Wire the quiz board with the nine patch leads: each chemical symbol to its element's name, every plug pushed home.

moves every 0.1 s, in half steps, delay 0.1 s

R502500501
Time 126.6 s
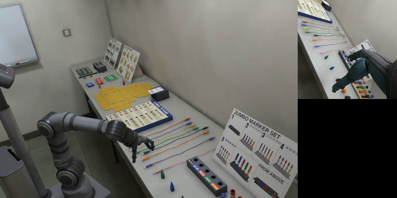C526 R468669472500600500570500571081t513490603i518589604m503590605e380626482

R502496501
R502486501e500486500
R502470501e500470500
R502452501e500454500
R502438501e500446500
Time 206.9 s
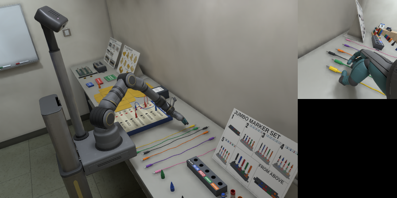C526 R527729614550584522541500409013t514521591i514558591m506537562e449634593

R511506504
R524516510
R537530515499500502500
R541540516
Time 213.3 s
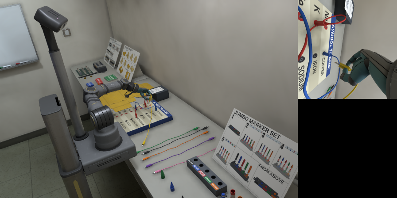C526 R473704664556565449567500574002t515528590i515548592m506537553e391653601

R497574501
R501566498
R503556499
R503538499
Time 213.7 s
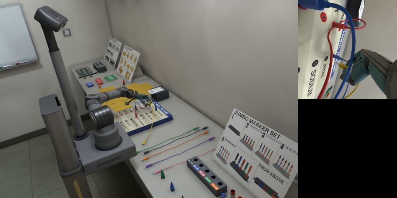C526 R472715664562558447565500576002t515528590i515548592m506537553e391664601

hold
hold
hold
hold
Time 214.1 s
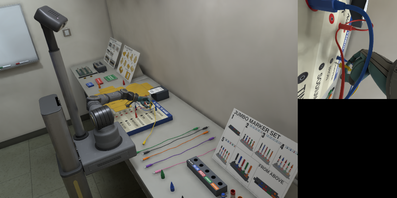C526 R472719664562559448565500576002t515528590i515548592m506537553e392667601

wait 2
R503506499
R504514500
R507516499
R510514497
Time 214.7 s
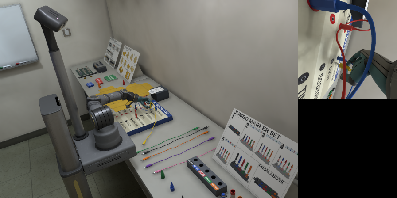C526 R472720664562559448565500576002t515528590i515548592m506537553e393667601

R510512497
R509510499
R507508499
R503508499
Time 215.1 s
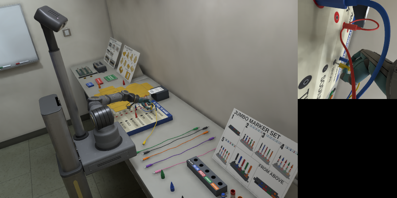C526 R474722664562559447565500576002t515528590i515548592m506537553e394669602

hold
hold
Rt500509496i502491495
Rt500511495i502489494
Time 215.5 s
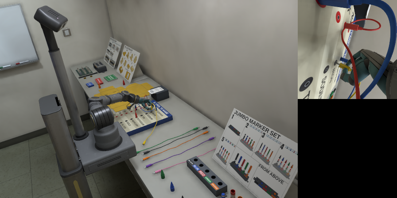C526 R474723664562559448565500576002t515528590i515548592m506537553e394669602

Rt501512494i503488493
Rt502514492i502486491
Rt502515492i501485490
hold
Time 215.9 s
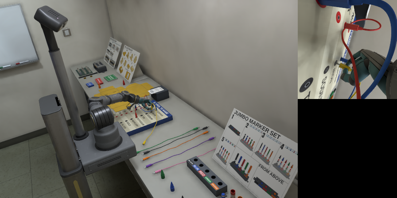C526 R474723664562559448565500576002t514528590i515548592m506537553e394669602

hold
R496502500503500503500t503516491i503484489
R489502500504500506500t503517490
R489508500507500509500
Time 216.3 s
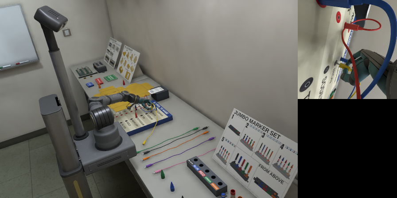C526 R474723664562559448565500576002t514528590i516548592m506537553e394669602

R492514499507500509500
R494518498
R497520497502498505500
R497516497501490503500
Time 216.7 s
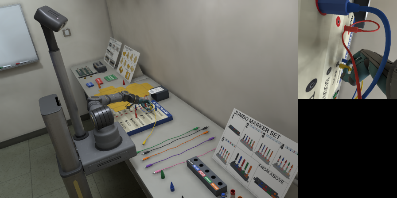C526 R472725665559563450565500576002t515529590i515548592m506537553e393668601

R497516497501480503500
R497516497499474502500
R500516496499470502500
R500516496499468502500t503516491i504482488
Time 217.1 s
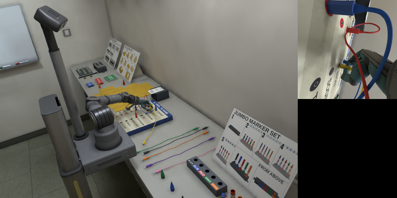C526 R472726665562564455559499581002t514529590i515549592m506537553e391667600

R500516494499468502500
R500514496499468502500
R500512496498470499500
R498512495498478499500
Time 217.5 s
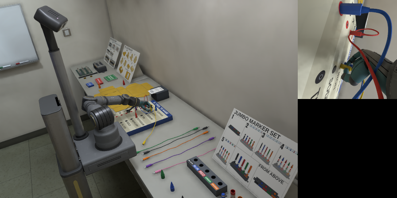C526 R472727665569564467544499590002t513529590i515549593m506537553e386665599

hold
R500512496499494502500
hold
hold
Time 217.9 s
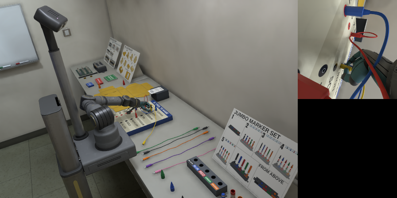C526 R472727665572564473536499593002t513529589i515549593m506537553e385663598

hold
R501506498t503512495i503485491
R501500498t501504498i501494497
Rt500499500i500501500
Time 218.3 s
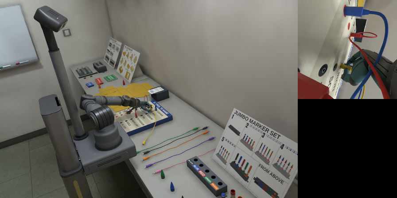C526 R472727665572564474535499594002t513529590i515549593m506537553e385662598

R501498498t500499500
R497484501t500498500i500502500
R492466503t500497500i500502500
R477446508t500494501i499507499m500500501
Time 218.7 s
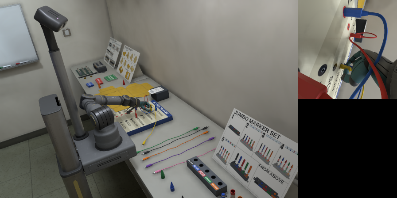C526 R472726665572564473535500594004t513527590i515551593m506537553e385662598

R465428512t501494501i499507499m500499505
R453408516t501496501i499505499m500500505
R450390517m500500505e473440476
R461366512500500506500t501500500m500500505e486416477
